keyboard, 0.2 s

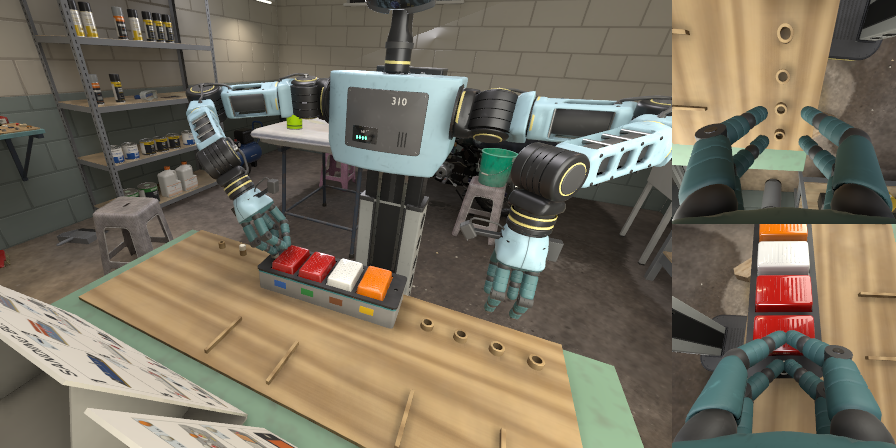R -110 369 593, 57 79 -24, -38 -1 -93, 0, tips 18 -4 131, 19 8 131, -19 7 131, -19 -7 131. L 292 345 409, 0 100 0, 38 1 92, 34, tips 19 25 131, 19 -25 131, -19 -25 131, -19 25 131. Base. Camera 464, 2 47 89, 100 -4 0

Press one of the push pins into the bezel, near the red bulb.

-
